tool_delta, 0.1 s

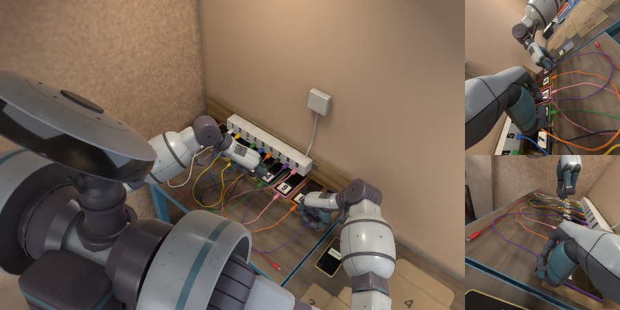R 256 1139 755, -12 99 -8, -74 -4 67, 0, tips 31 45 133, 27 70 135, 9 56 79. L 59 1047 903, 23 95 23, -92 14 37, 5, tips 24 -40 133, 27 -77 135, 9 -54 93. Base. Camera 1177, -1 72 69, 100 1 0

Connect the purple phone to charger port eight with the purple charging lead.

R500500499500500500500t497521486i505479486m500500500 L519542491502493483499t500500500i500500500m500500500 B500500500
